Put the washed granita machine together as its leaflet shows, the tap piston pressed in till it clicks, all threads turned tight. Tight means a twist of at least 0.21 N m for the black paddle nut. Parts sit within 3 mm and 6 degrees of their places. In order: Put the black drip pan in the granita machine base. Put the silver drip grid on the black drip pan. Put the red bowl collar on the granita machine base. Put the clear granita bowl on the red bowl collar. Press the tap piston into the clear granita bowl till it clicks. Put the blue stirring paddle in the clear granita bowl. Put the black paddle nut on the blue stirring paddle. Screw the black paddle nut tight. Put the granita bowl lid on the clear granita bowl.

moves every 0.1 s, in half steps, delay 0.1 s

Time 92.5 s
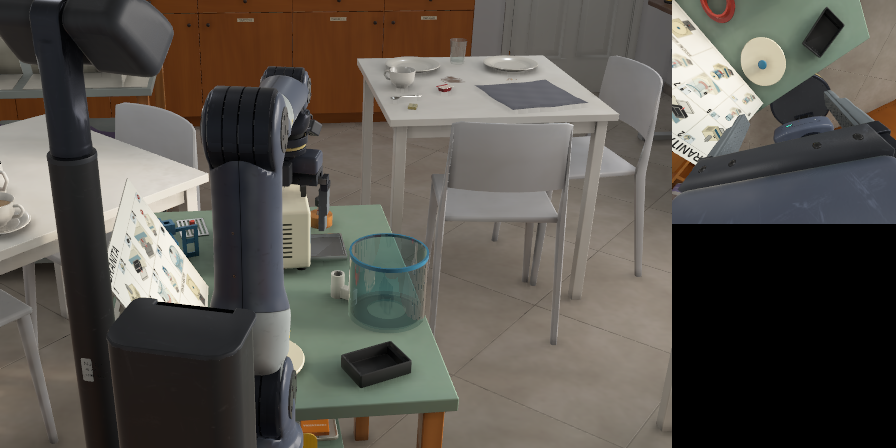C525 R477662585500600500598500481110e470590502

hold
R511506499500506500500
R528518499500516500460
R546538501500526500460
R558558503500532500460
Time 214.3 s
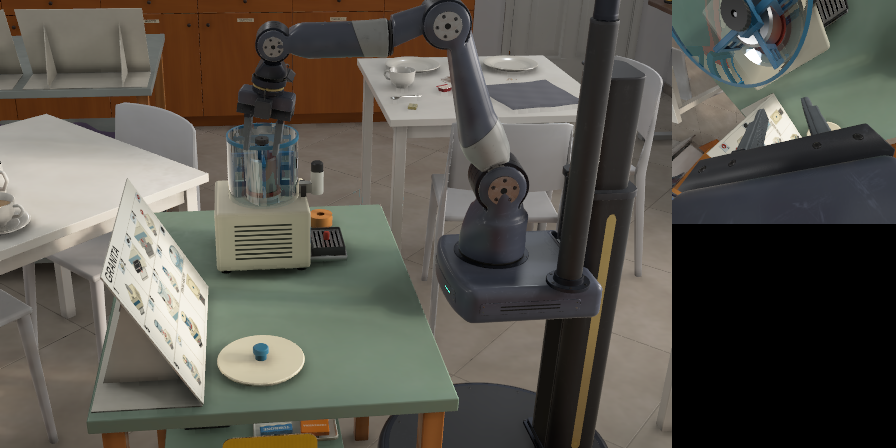C525 R459667679486599503599515494050e550597684

R507546393513444513500
R507550393513444513500
R509552393515444511500
R506554394518444510500
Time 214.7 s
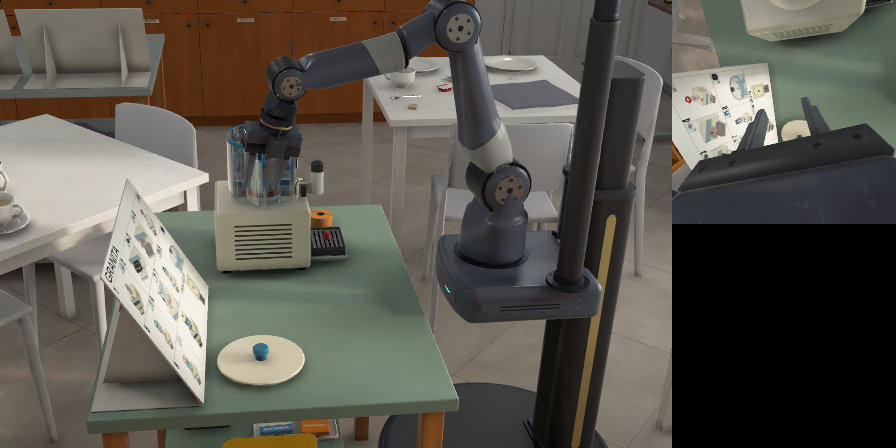C525 R460676658476597505592521532050e553596677

R506554396518446510500
R507556399518448510500
R510560398520448511500
R507562399520450511500
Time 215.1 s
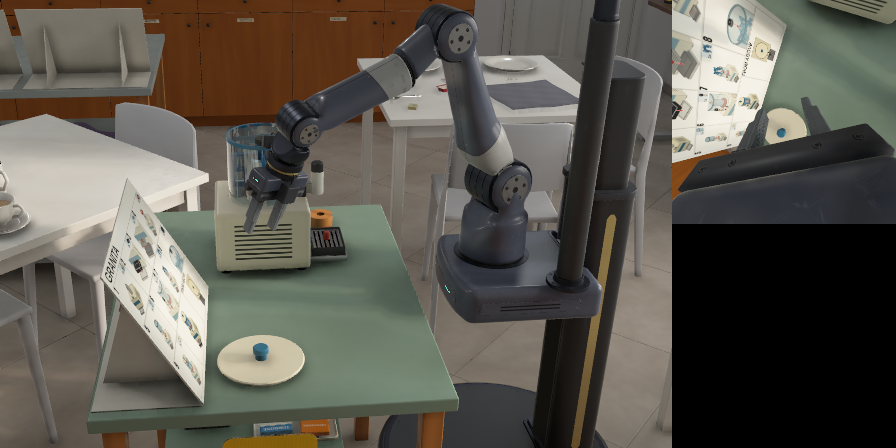C525 R462690633465594507566519572050e550599668

R506566401520454509500
R507570405520458509500
R505574411520460509500
R505580424518466508500
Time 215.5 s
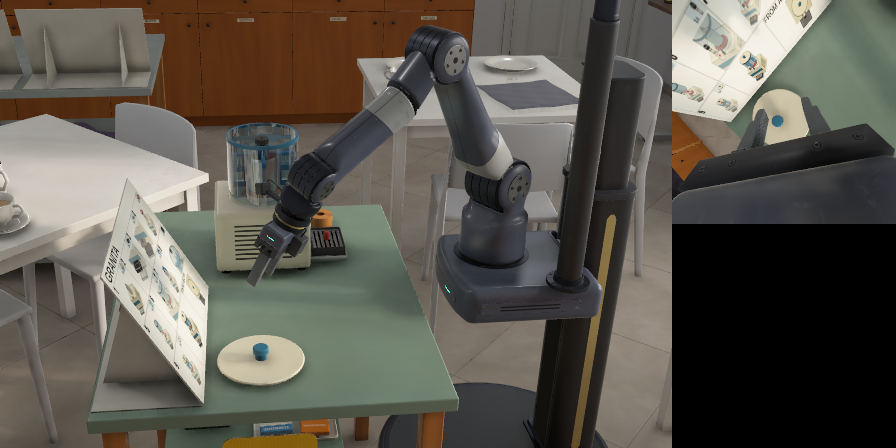C525 R463705611456590508537509593050e544606654

R505584436516472508500
R504574457509482503500
R503554480504492501500
R502530494
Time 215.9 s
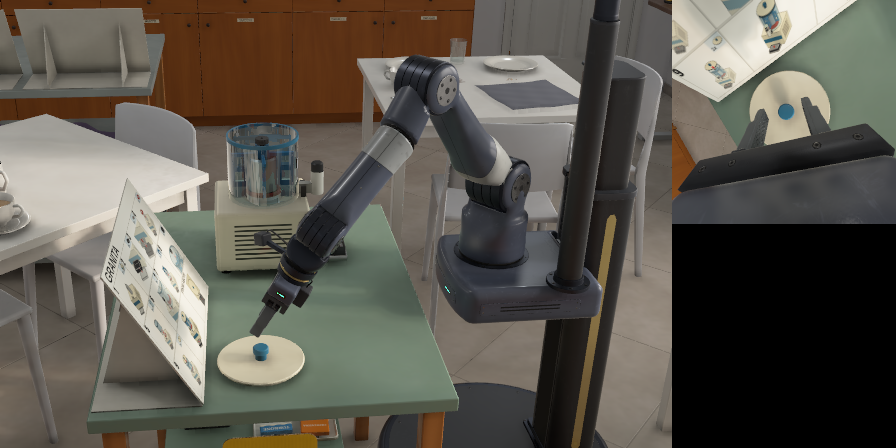C525 R464722599452587509520500598050e539616641

R503510499
hold
R501498503
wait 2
R501496504
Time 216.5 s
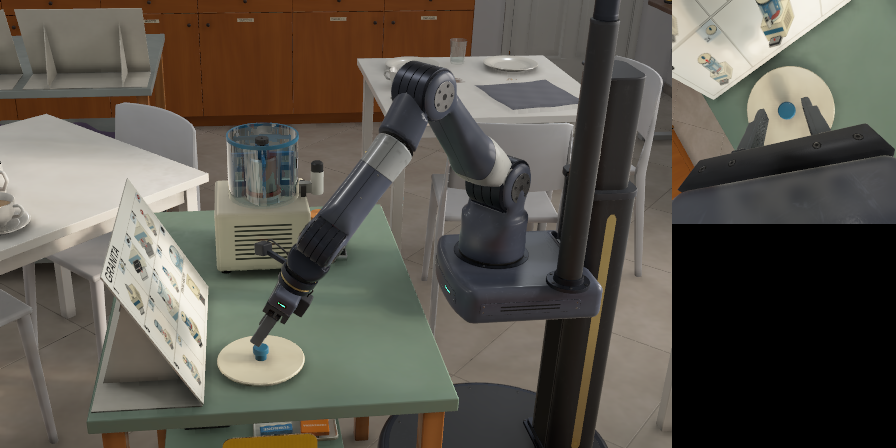C525 R464725598451587509519500598050e538619639

hold
hold
hold
R497510501
R496524501
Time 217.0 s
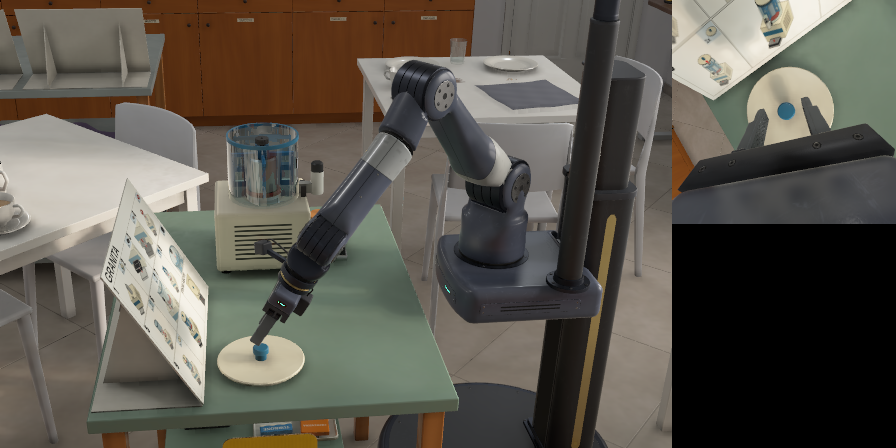C525 R464725598451587509519500598050e538618639

R496534501
R497534501
R501530503
R502524501
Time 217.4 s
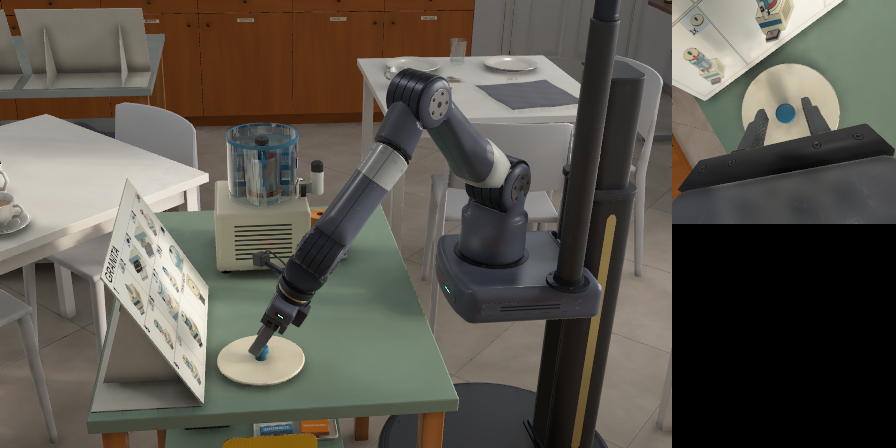C525 R463731598451587509519500598050e535622637

R502512501
hold
hold
R501498503499500502460
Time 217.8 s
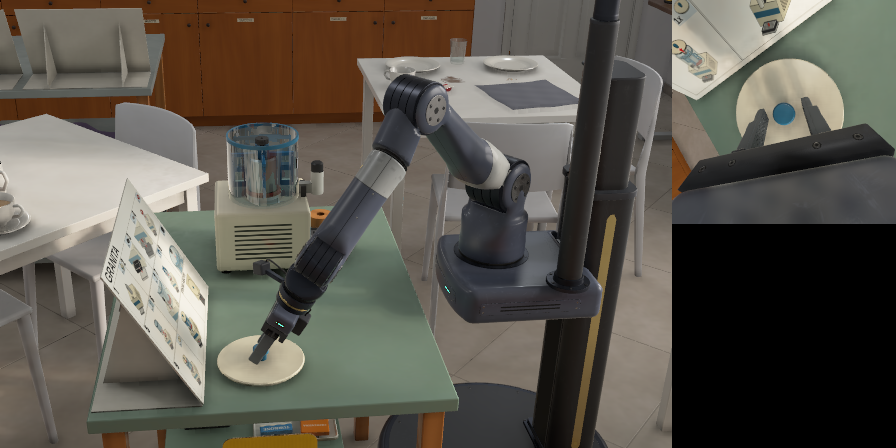C525 R463735598451587509519500598050e534624636

R501498503499500502460
R502498501500498500460
R502498501500500500464
R499498502500500500500
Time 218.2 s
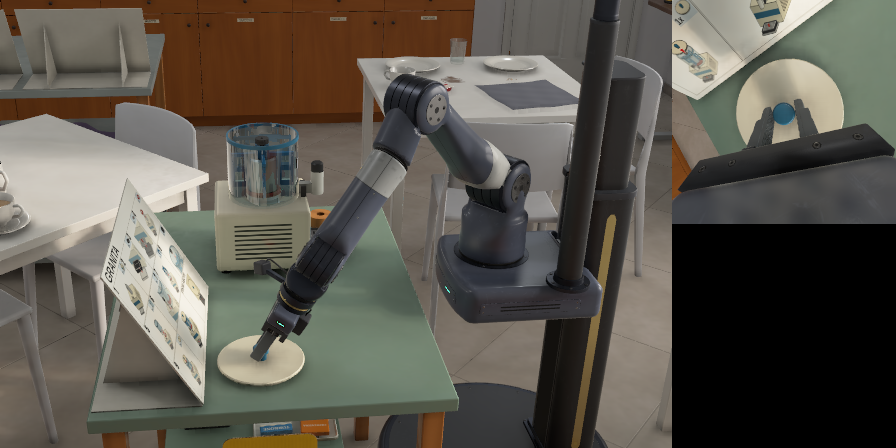C525 R463735598451587509519500598030e534624636

hold
hold
hold
R501470503
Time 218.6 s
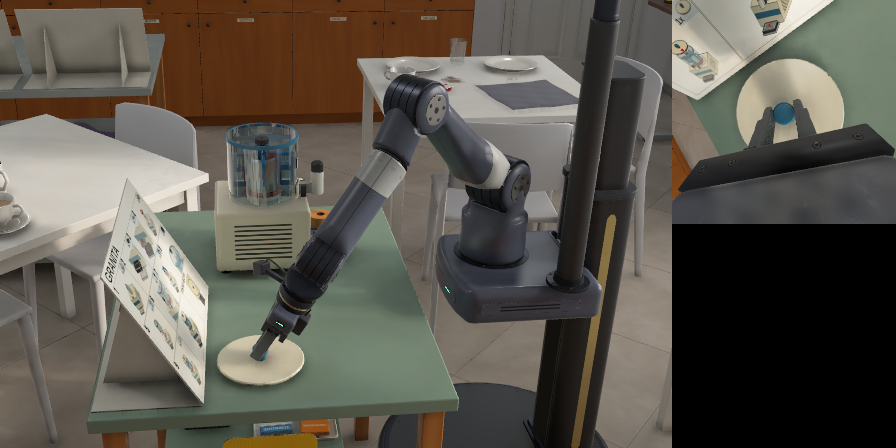C525 R463735598451587509519500598029e534624636

R502440507
R501414517
R499402527
R497398539
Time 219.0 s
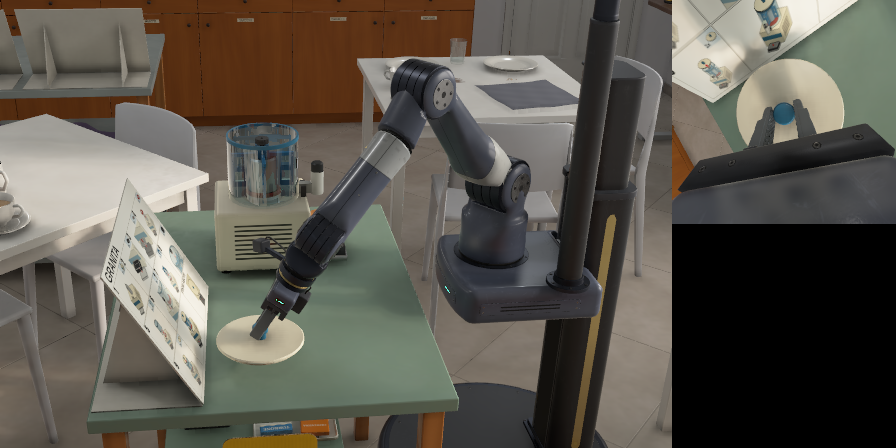C525 R463721601451587509518500598029e537618640

R495406551
R496410560
R496412568
R494418572
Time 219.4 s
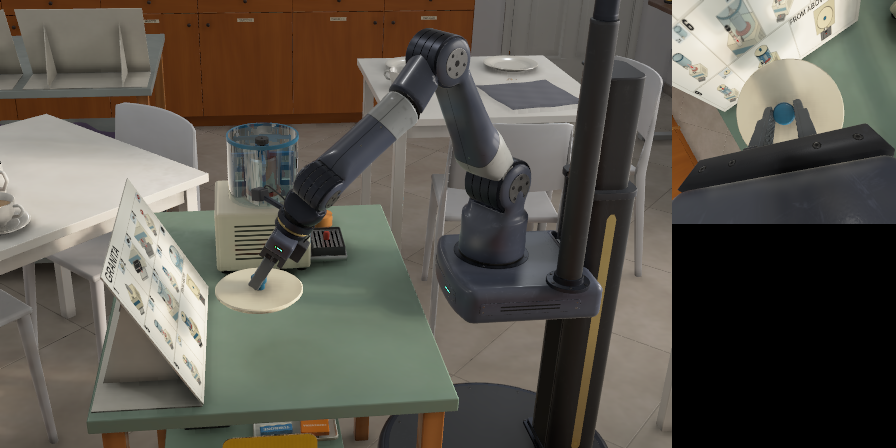C525 R462701611451587509518501598029e545607652

R493422578500500500500
R494428580500498500500
R494428585
R494430587
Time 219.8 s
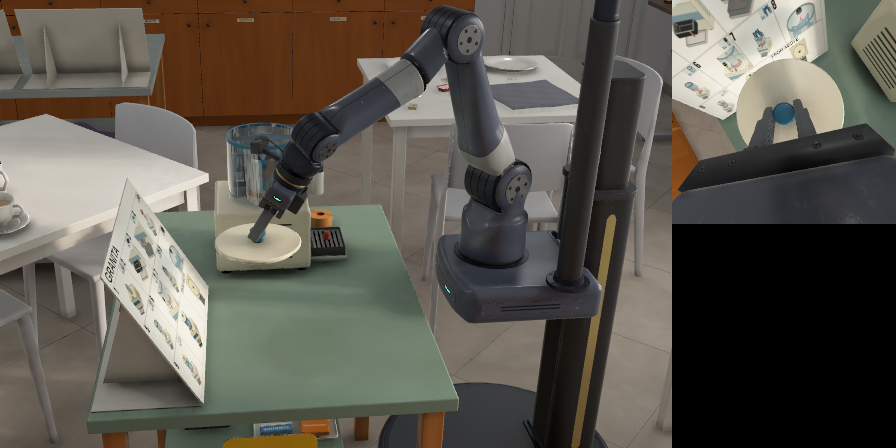C525 R460685628451587508517501598029e552599664

R493434589
R493440589502500501500
R492440590
R492442590500498500500
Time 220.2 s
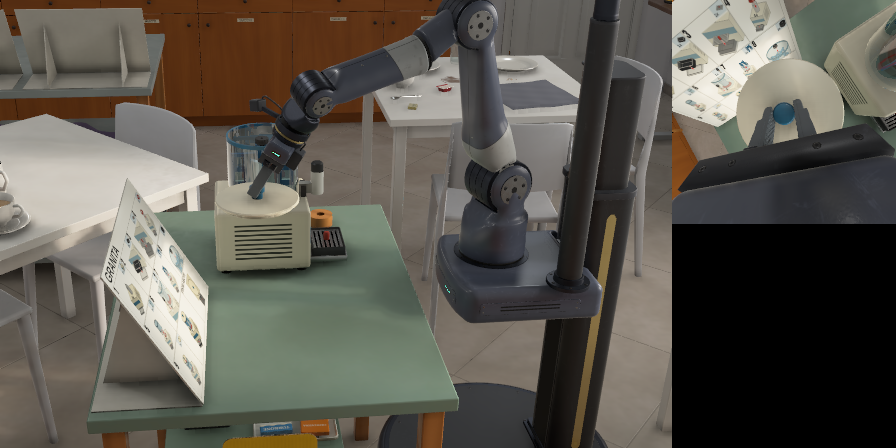C525 R459673645451587508517501599029e560594674

R492442590
R494444593
R492446597502500501500
R492450597
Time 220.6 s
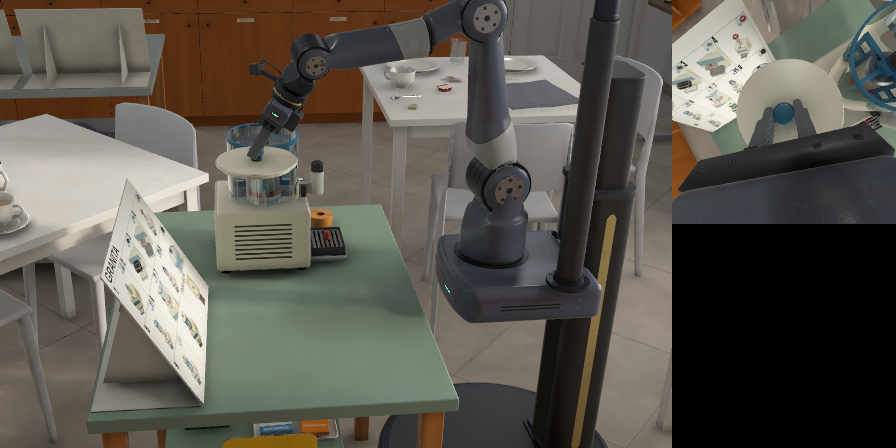C525 R457659667451587507516501599029e566592681

R491452596
R491456596502498501500
R491460601
R492468605
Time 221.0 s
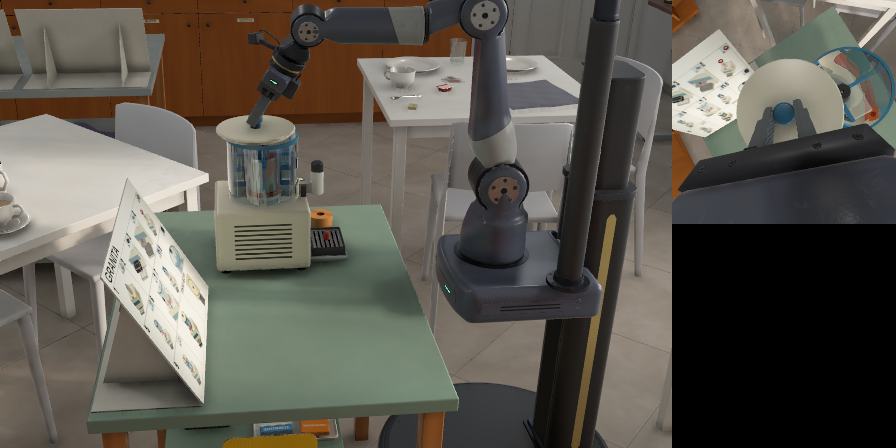C525 R454649688451587507514500599029e568592685

R493484601
R493514595
R494540578
R497554547500498500500
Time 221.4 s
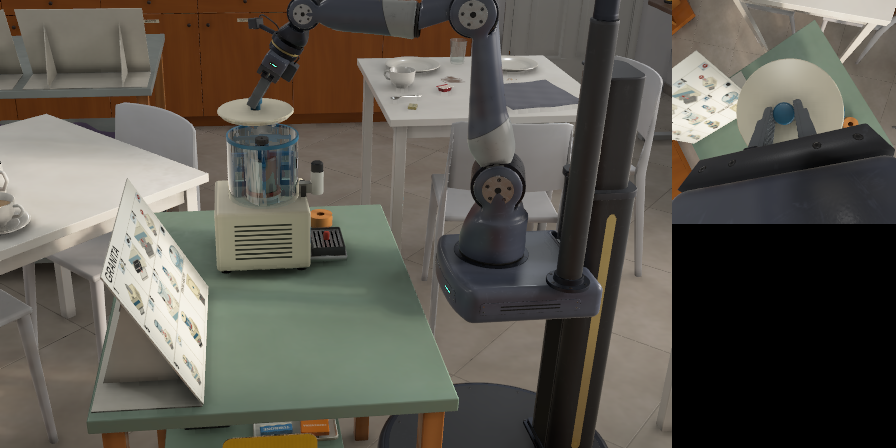C525 R453649709451587507514500599029e565592689

R500550519
R502530505
hold
hold
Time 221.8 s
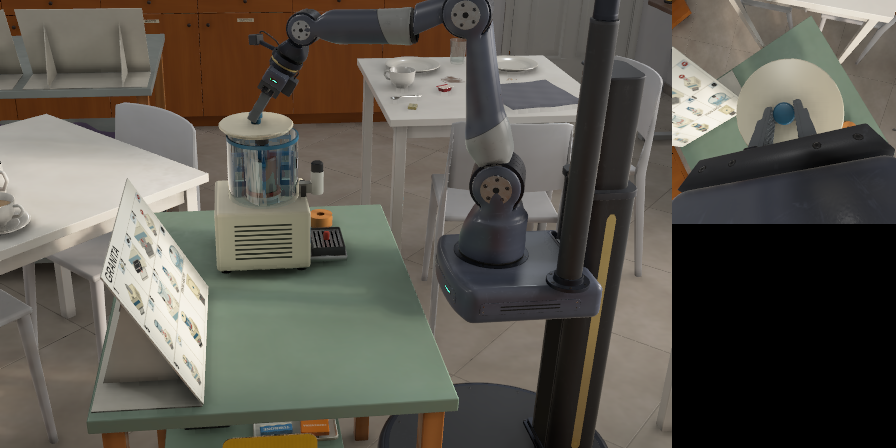C525 R452658713451587506513500599029e563593691

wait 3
R501500498
hold
R501500498
hold
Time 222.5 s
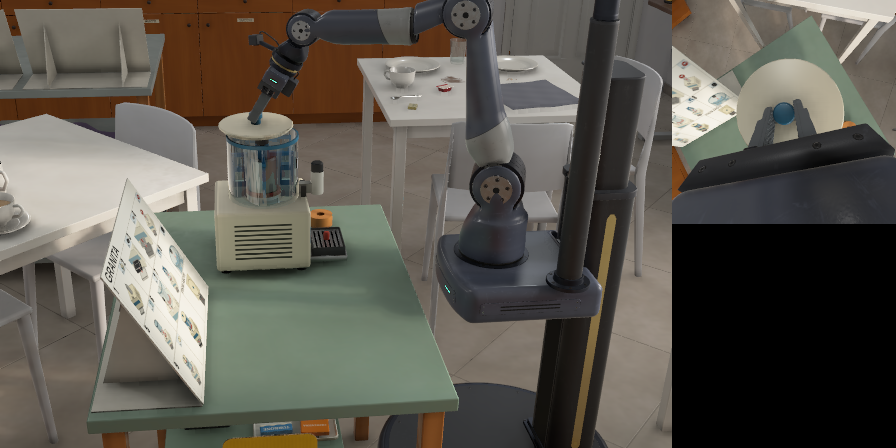C525 R452658713451587506513500599029e563593691

hold
R502498501
R504498499
R509500499
R511502499500502500500
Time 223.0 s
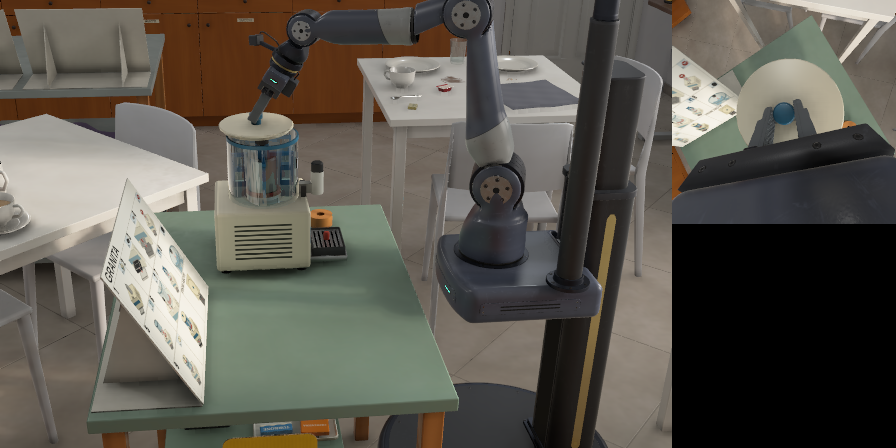C525 R453658713451587506513500599029e563593691

R513502500
R511502499
R511502499
R509504499
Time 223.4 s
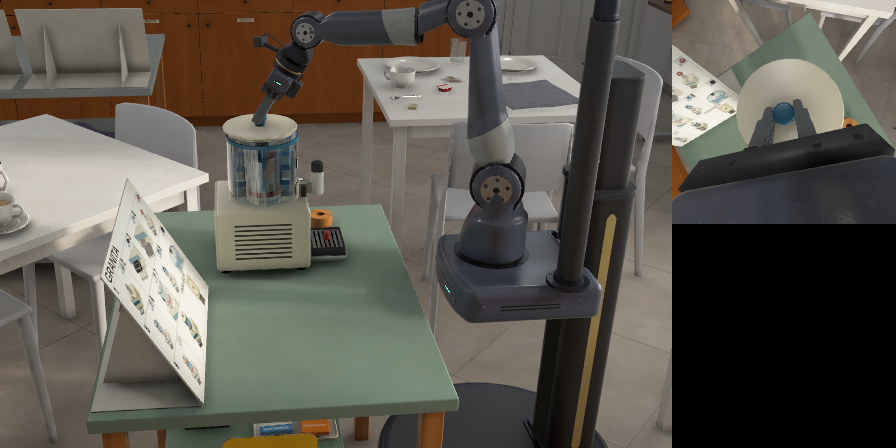C525 R455659712451587507514500599029e565592690

R506506500
R504508499
R504510501
R502510501
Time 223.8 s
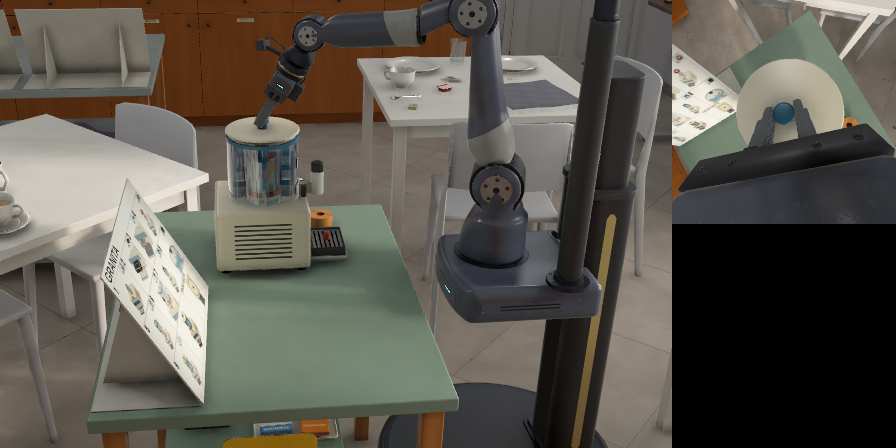C525 R456661712451587507514500599029e566592690

R501508498
R499506497
hold
hold
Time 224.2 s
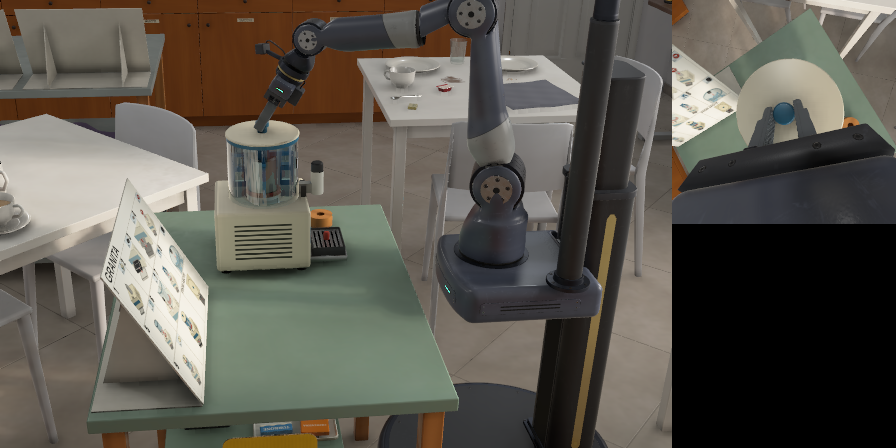C525 R456663712451587507514500599029e565592690

hold
R502498501500500500513
hold
hold
hold
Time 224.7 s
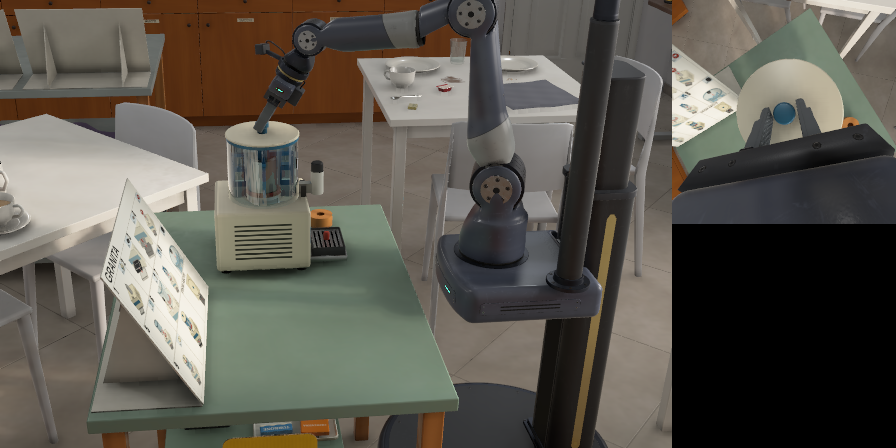C525 R456663712451587507514500599040e565592690

hold
hold
R503472499
R506442500498500499518
R520420498
